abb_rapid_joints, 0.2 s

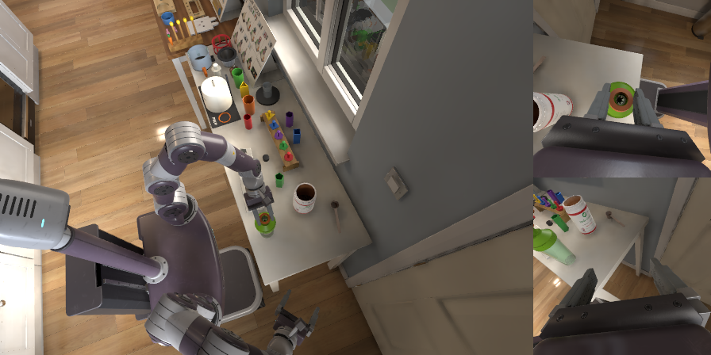R joints 45 0 54 110 -98 -55 -161, 378 -249 189, 61 54 -58, 66 -75 0, 94. L joints 0 11 18 126 -121 -41 -139, 349 62 208, 2 -56 -83, -100 -3 0, 41. Torso joints 723. Base. Camera 307 -255 1228, 9 42 -90, 95 -30 -5
T_ROB_R: MoveAbsJ [44.8,-0.2,54.5,110.0,-97.5,-55.2,-160.7], vmax, fine, tool0;
T_ROB_R: g_MoveTo 94.0;
T_ROB_L: MoveAbsJ [-0.2,11.0,18.4,125.6,-120.5,-40.8,-139.5], vmax, fine, tool0;
T_ROB_L: g_MoveTo 40.8;
Set_torso [723.4];
Set_base [0.0,0.0,0.0];

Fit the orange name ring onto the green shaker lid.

T_ROB_R: MoveAbsJ [44.7,-0.2,54.5,110.0,-97.5,-55.2,-160.7], vmax, fine, tool0;
T_ROB_L: MoveAbsJ [3.9,12.1,21.0,124.6,-116.3,-45.3,-147.3], vmax, fine, tool0;
T_ROB_L: g_MoveTo 30.9;
Set_base [0.1,0.1,0.0];
